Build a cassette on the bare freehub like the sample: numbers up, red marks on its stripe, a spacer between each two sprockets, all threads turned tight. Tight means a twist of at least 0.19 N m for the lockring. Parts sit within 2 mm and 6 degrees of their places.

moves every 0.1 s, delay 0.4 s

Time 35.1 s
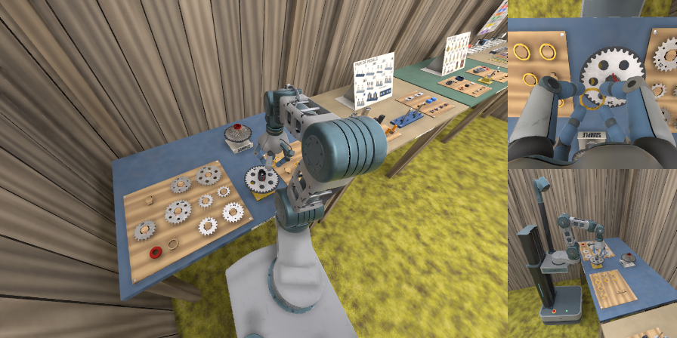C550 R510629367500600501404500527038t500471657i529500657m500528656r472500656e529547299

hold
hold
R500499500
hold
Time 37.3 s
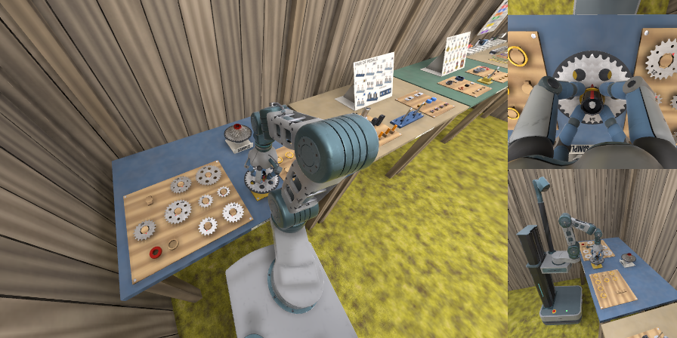C550 R503641362500600500404500527038t500471657i529500657m500528656r472500657e526546301

Rt500499500i501500500m500501500r499500500
Rt500497500i503500500m500503500r497500500
Rt500495500i505500500m500505500r495500500
Rt500494500i506500500m500507500r493500500
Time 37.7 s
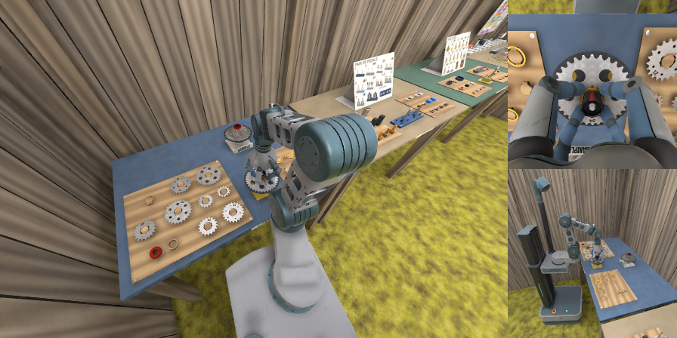C550 R503643362500600500404500527038t500471657i529500657m500528656r472500657e526546301

hold
Rm500504501
hold
hold
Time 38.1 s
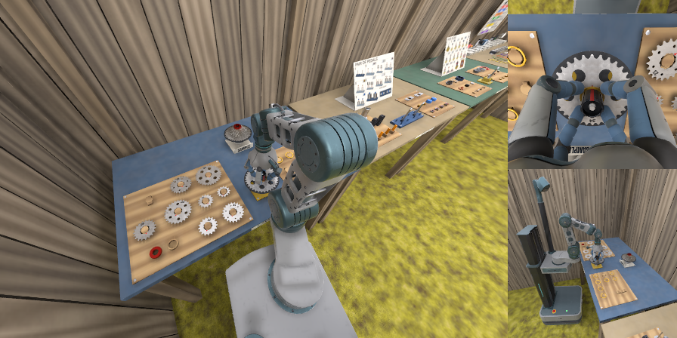C550 R503643362500600500404500527044t500468657i532500657m500531656r469500657e526546301

R500491500t500487500i513500500m500513500r487500500
R499482500t500475500i525500500m500524500r475500500
R493471502t500466500i535500500m500534500r465500500
R484464505t500472500i530500500m500530500r470500500
